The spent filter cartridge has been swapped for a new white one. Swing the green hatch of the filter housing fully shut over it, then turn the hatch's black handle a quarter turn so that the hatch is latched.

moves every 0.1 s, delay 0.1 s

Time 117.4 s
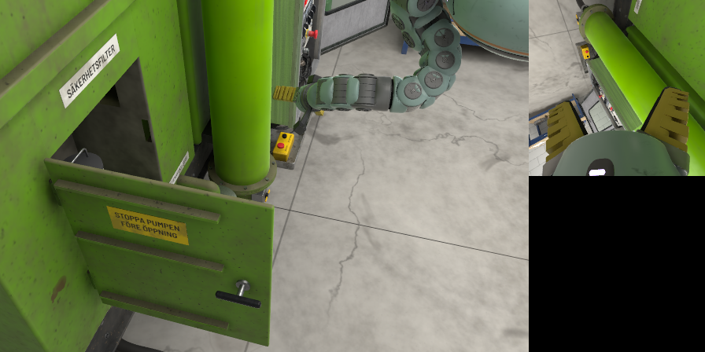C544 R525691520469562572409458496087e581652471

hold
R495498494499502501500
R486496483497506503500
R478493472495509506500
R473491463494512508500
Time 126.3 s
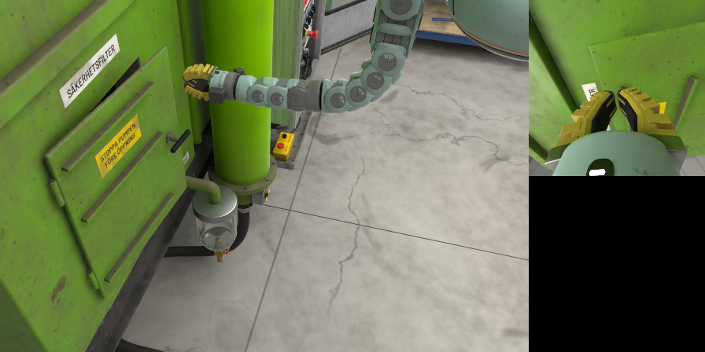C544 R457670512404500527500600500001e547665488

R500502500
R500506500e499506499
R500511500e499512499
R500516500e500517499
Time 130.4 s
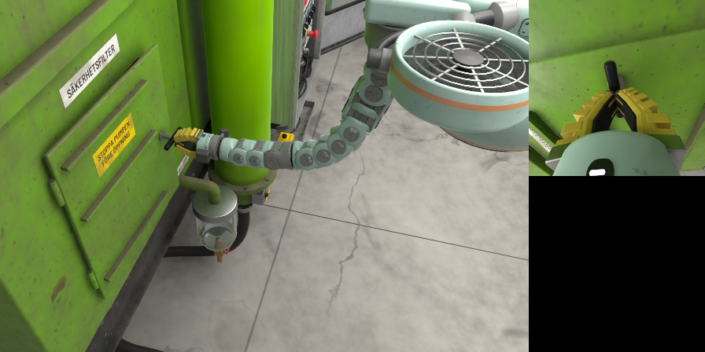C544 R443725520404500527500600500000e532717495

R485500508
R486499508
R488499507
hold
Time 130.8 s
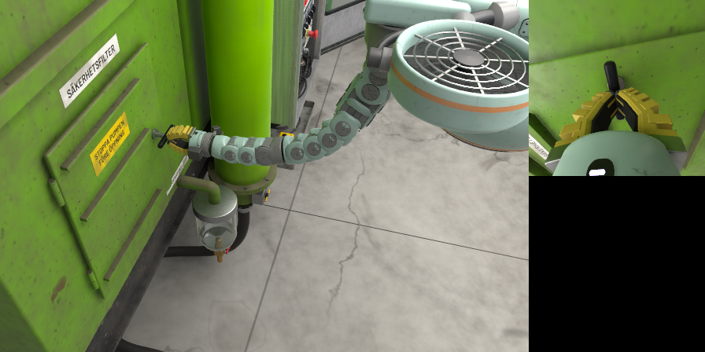C544 R438725522404500527500600499000e527715499

R499498501500500500500
hold
hold
R497499501
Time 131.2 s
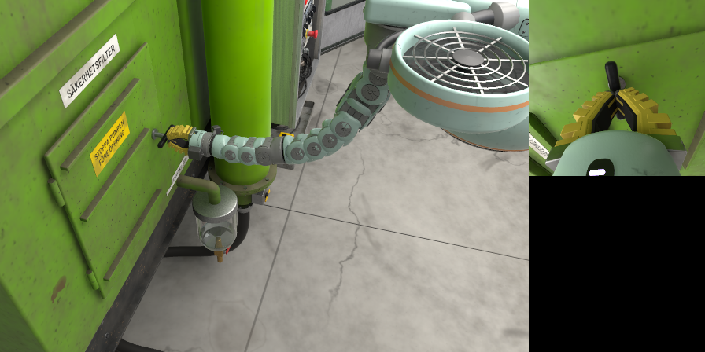C544 R438725522404500527500600500000e527715499

hold
R498499500
R499499500
R500499500500500500522
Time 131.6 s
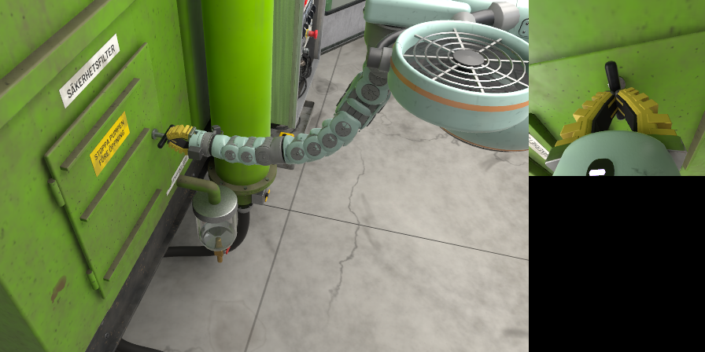C544 R438725522404500527500600499000e527715498

hold
hold
hold
hold
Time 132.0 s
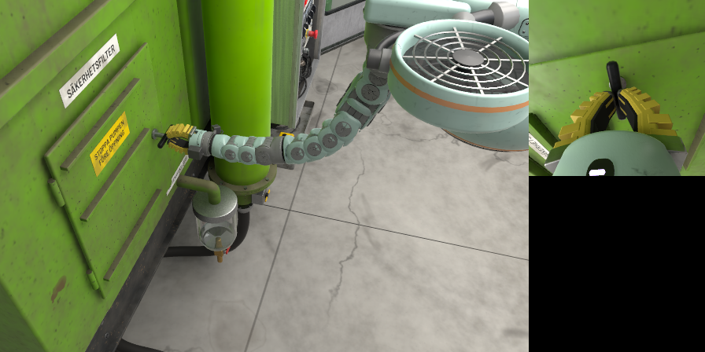C544 R438724522404500527500600500011e527715498

hold
hold
hold
hold
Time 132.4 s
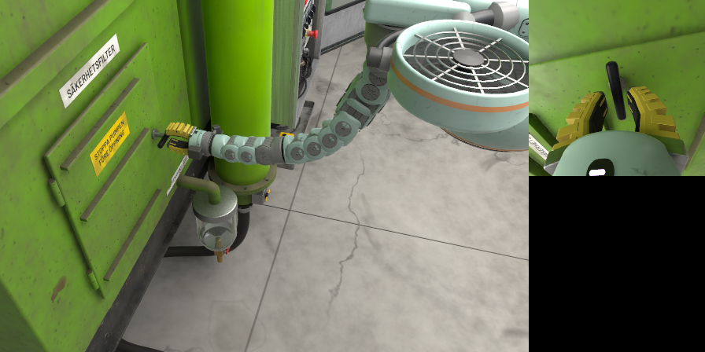C544 R438724522404500527500600499030e527715498

R497500501
R492500503
R489500504
R489500504501500500500
R492500503
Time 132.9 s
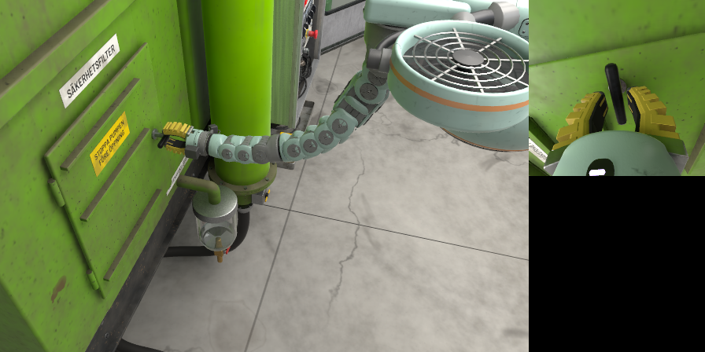C544 R435724523404500527500600499030e524713500

hold
hold
R500499500500500500470
hold
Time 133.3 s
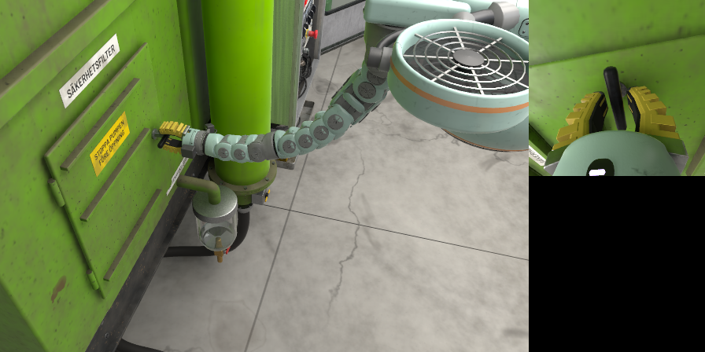C544 R433725524404500527500600500030e522712502

hold
hold
hold
hold
hold
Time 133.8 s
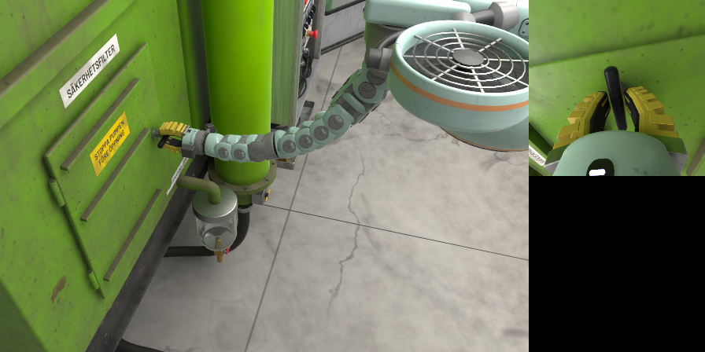C544 R433724524404500527500600500023e522712502

hold
hold
hold
hold
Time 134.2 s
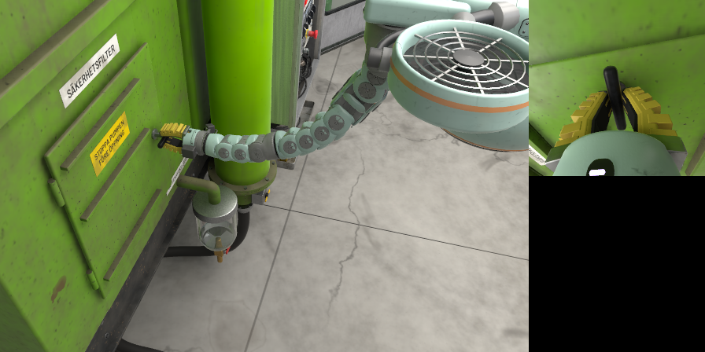C544 R434725523404500527500600500014e522712501

R497499501
R497499501502500500500
R497499501514500496500
R497499501529500492500
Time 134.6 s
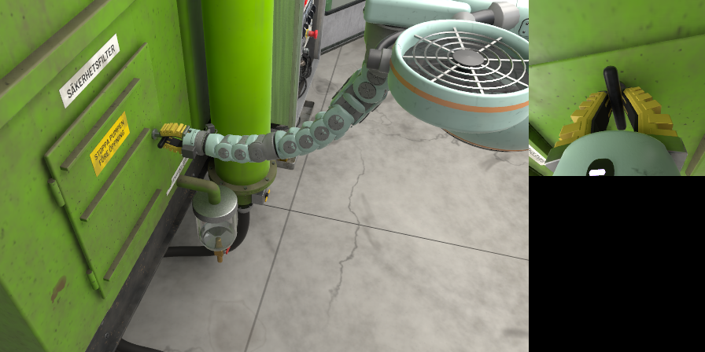C544 R434725523404500527500600501015e522712502

R497499501543499489500
R497499501551499486500
R497499501555500485500
R497498501555500485500
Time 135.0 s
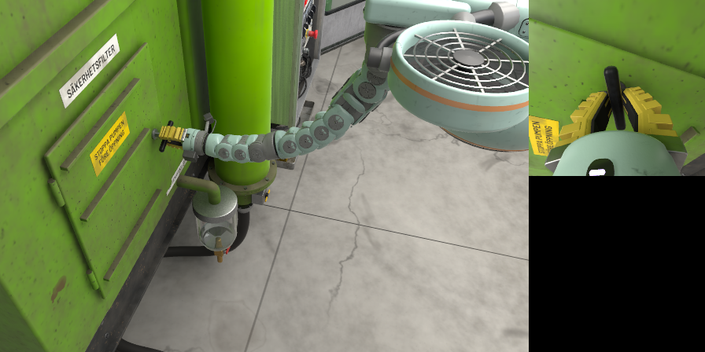C544 R434725523404500527514584552015e522712502

R498498501556500485500
R497498501554500486500
R497498501547500488500
R497498501538500490500
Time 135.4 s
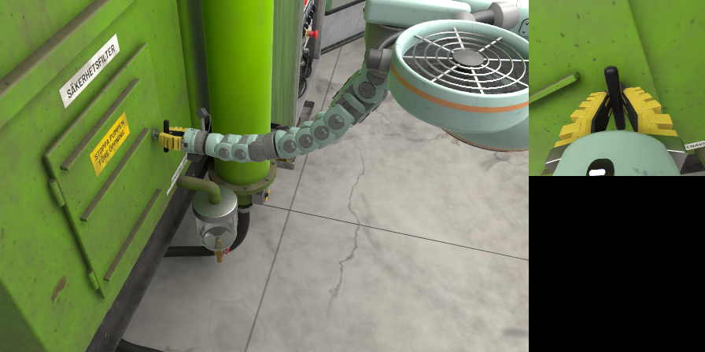C544 R434725523404500527526528592015e522712502

R497498501525500494500
R497498501513500497500
hold
R497498501504500499500
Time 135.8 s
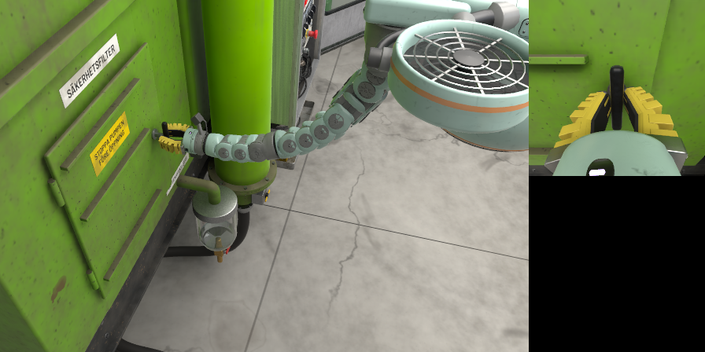C544 R434725523404500527527483595018e522712502

hold
hold
R497498501503499500512
hold
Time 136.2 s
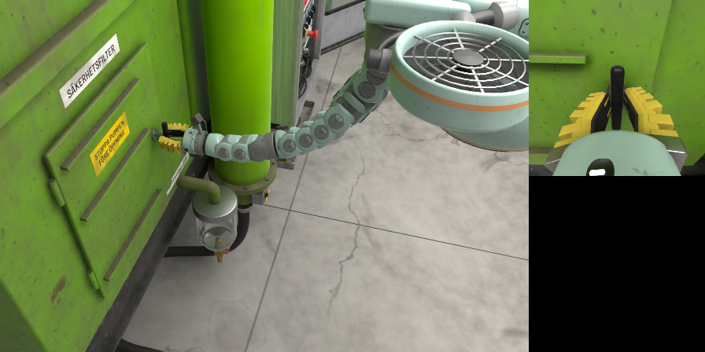C544 R434725523404501527527482595018e522712502

hold
hold
hold
hold
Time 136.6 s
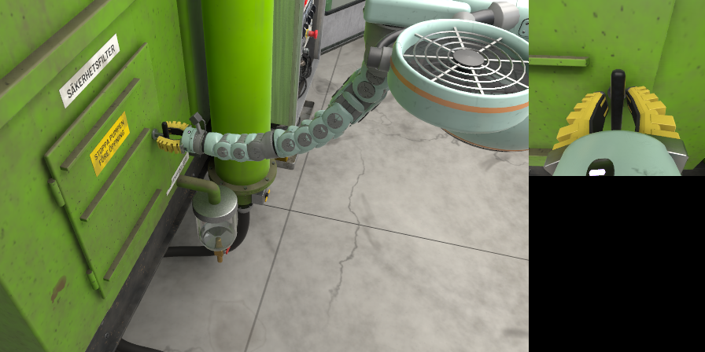C544 R433724524404500527526481595028e522711502

R502501499501500499540
R511501496500500499540
R521501494500500500540
R531503492500501500540
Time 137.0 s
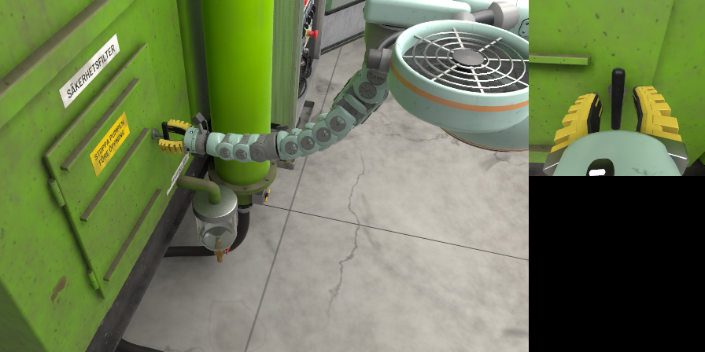C544 R436724523404500527526479594050e524713501

R535501491500501500533
R537502489
R536500490
R531501491
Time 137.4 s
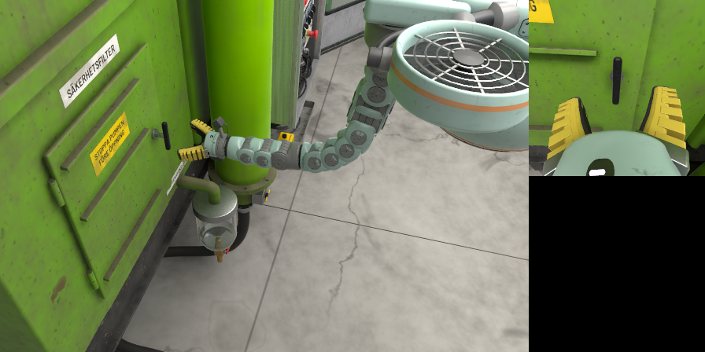C544 R449724519404501527526479594076e538719494

R525501494500500501500
R514500497
R505501499
hold
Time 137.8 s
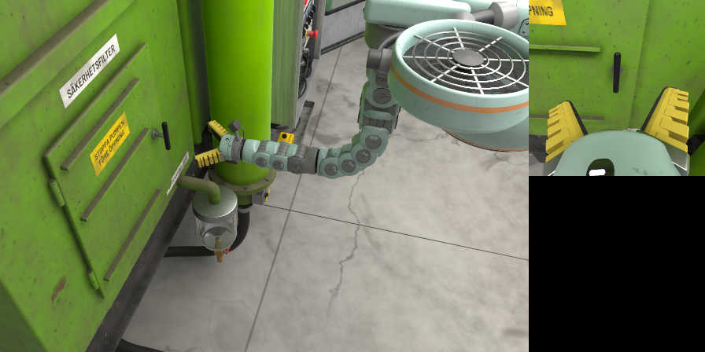C544 R460724516404500527526479594087e549721491

hold
hold
hold
hold
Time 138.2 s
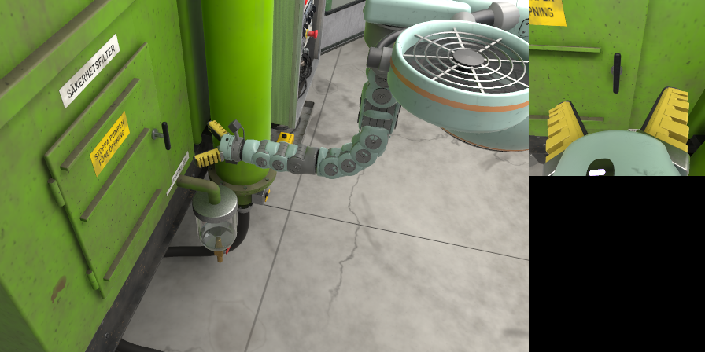C544 R459724516404500527526479594087e549721491

hold
hold
hold
hold
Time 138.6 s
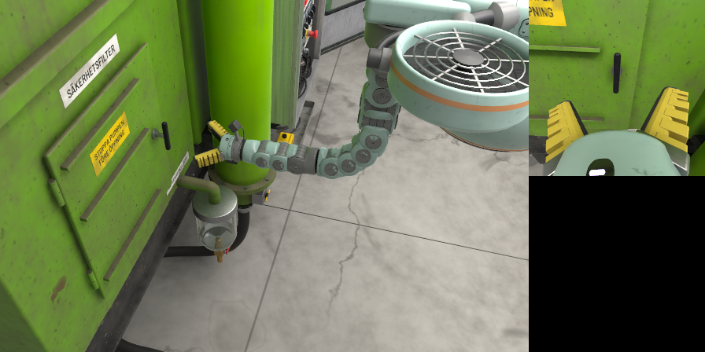C544 R459724516404500527526479594087e549721491

done
